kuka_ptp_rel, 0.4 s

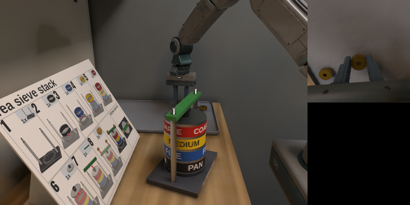R joints 43 40 -7 91 6 49 -131, 440 -415 48, 0 0 -100, 98 -19 0, 29. Torso joints 476. Base. Camera 406 553 397, 14 -93 -34, -99 -14 -3

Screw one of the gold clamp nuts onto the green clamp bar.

PTP_REL {A1 -3.25, A2 -11.43, A3 2.69, A4 11.71, A5 -3.49, A6 -0.16, A7 -3.72}
GRIP(19.2)
